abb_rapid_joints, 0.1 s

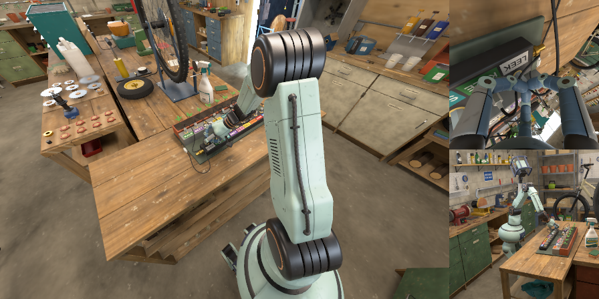R joints 26 28 110 68 51 -132, 494 -67 948, 39 56 -73, 44 58 68, 2, tips 0 -2 128, 9 9 132, -9 9 131. Torso joints 268. Base. Camera 30 165 1511, 50 -37 -78, -60 -80 0
MoveAbsJ [26.4,28.1,110.2,67.5,51.3,-131.8], vmax, fine, tool0;
g_MoveTo 1.7;
Set_thumb [0.0,-2.1,127.5];
Set_index [8.6,8.6,131.7];
Set_middle [-8.6,8.7,131.4];
Set_torso [267.7];
Set_base [0.0,0.0,0.0];

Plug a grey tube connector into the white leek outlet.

MoveAbsJ [25.8,29.3,109.9,67.7,50.6,-131.8], vmax, fine, tool0;
g_MoveTo 0.0;
Set_thumb [0.0,1.8,124.8];
Set_index [-8.6,-4.9,119.8];
Set_middle [7.9,-4.4,119.4];
Set_torso [266.7];
Set_base [0.0,-0.1,0.0];
